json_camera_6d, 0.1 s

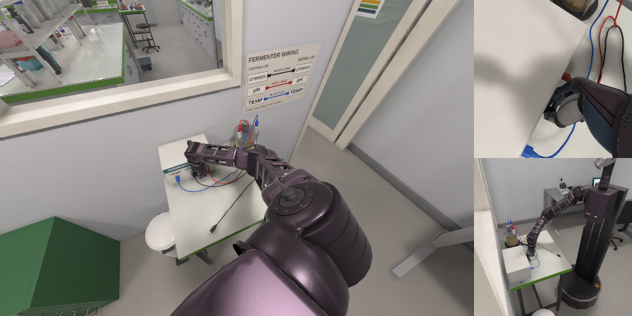R -208 76 773, -66 51 56, 73 21 65, 8, tips 12 29 104, 20 49 106, 6 50 105, -8 36 48, -18 34 43. Base. Head -48 51. Camera 702, 0 -63 -77
{"arm": {"position": [-0.208, 0.076, 0.773], "rotation": [-0.211, -0.835, 0.508, 0.726, 0.214, 0.654], "gripper": 0.008, "thumb": [0.012, 0.029, 0.104], "index": [0.020, 0.049, 0.106], "middle": [0.006, 0.050, 0.105], "ring": [-0.008, 0.036, 0.048], "little": [-0.018, 0.034, 0.043]}, "base": [0.000, 0.000, 0.000], "head": [-0.835, 0.884]}

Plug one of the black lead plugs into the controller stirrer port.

{"arm": {"position": [-0.213, 0.071, 0.775], "rotation": [-0.210, -0.841, 0.499, 0.719, 0.213, 0.661], "gripper": 0.000, "thumb": [0.019, 0.066, 0.083], "index": [0.016, 0.028, 0.095], "middle": [0.004, 0.033, 0.095], "ring": [-0.009, 0.036, 0.047], "little": [-0.018, 0.035, 0.042]}, "base": [0.000, 0.000, 0.000], "head": [-0.833, 0.883]}
